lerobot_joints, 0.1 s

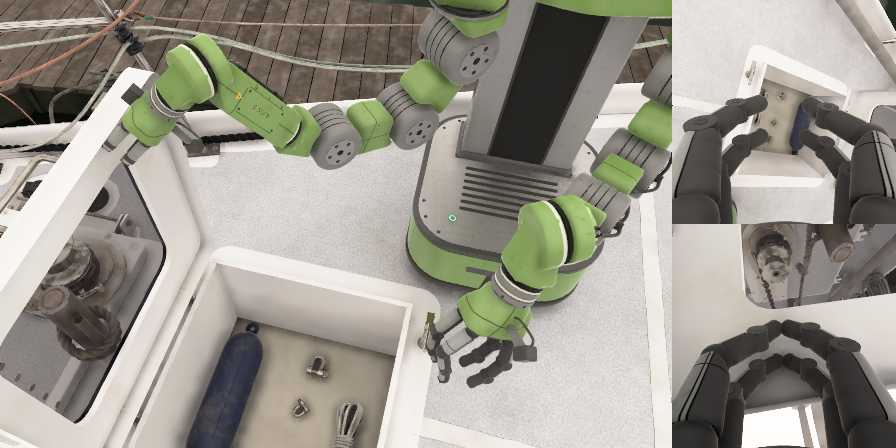R joints 48 36 51 60 108 133 70, 423 -720 638, 11 -70 -71, 99 2 14, 0, tips 18 -8 146, 18 5 146, -18 5 146, -18 -8 146. L joints -28 35 52 49 132 134 -92, 635 -107 563, 43 -26 -87, 24 -89 39, 31, tips 18 24 146, 18 -23 147, -18 -24 147, -18 24 147. Torso joints 110. Camera 935 -196 1315, -55 -16 -82, -26 97 -1
{"right_j1.pos": 47.9, "right_j2.pos": 35.7, "right_j3.pos": 50.8, "right_j4.pos": 59.9, "right_j5.pos": 107.7, "right_j6.pos": 132.9, "right_j7.pos": 70.4, "right_grip.pos": 0, "right_thumb_x.pos": 18.4, "right_thumb_y.pos": -8.4, "right_thumb_z.pos": 146.1, "right_index_x.pos": 18.4, "right_index_y.pos": 4.7, "right_index_z.pos": 146.2, "right_middle_x.pos": -18.4, "right_middle_y.pos": 5.1, "right_middle_z.pos": 145.8, "right_ring_x.pos": -18.4, "right_ring_y.pos": -8.0, "right_ring_z.pos": 145.9, "left_j1.pos": -28.0, "left_j2.pos": 35.4, "left_j3.pos": 52.0, "left_j4.pos": 48.8, "left_j5.pos": 132.0, "left_j6.pos": 134.3, "left_j7.pos": -91.9, "left_grip.pos": 25, "left_thumb_x.pos": 18.5, "left_thumb_y.pos": 23.8, "left_thumb_z.pos": 146.3, "left_index_x.pos": 18.4, "left_index_y.pos": -23.2, "left_index_z.pos": 147.1, "left_middle_x.pos": -18.4, "left_middle_y.pos": -23.5, "left_middle_z.pos": 146.7, "left_ring_x.pos": -18.4, "left_ring_y.pos": 23.6, "left_ring_z.pos": 146.8, "t1.pos": 109.7}

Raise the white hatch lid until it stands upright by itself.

{"right_j1.pos": 47.5, "right_j2.pos": 34.4, "right_j3.pos": 51.5, "right_j4.pos": 61.5, "right_j5.pos": 107.7, "right_j6.pos": 133.3, "right_j7.pos": 71.1, "right_grip.pos": 0, "right_thumb_x.pos": 18.4, "right_thumb_y.pos": -8.4, "right_thumb_z.pos": 145.1, "right_index_x.pos": 18.4, "right_index_y.pos": 3.7, "right_index_z.pos": 145.2, "right_middle_x.pos": -18.4, "right_middle_y.pos": 5.1, "right_middle_z.pos": 144.8, "right_ring_x.pos": -18.4, "right_ring_y.pos": -7.0, "right_ring_z.pos": 144.9, "left_j1.pos": -28.0, "left_j2.pos": 35.3, "left_j3.pos": 52.0, "left_j4.pos": 48.8, "left_j5.pos": 132.0, "left_j6.pos": 134.4, "left_j7.pos": -92.0, "left_grip.pos": 25, "left_thumb_x.pos": 18.5, "left_thumb_y.pos": 24.5, "left_thumb_z.pos": 146.5, "left_index_x.pos": 18.4, "left_index_y.pos": -23.5, "left_index_z.pos": 147.2, "left_middle_x.pos": -18.4, "left_middle_y.pos": -24.3, "left_middle_z.pos": 146.8, "left_ring_x.pos": -18.4, "left_ring_y.pos": 24.0, "left_ring_z.pos": 146.8, "t1.pos": 109.8}
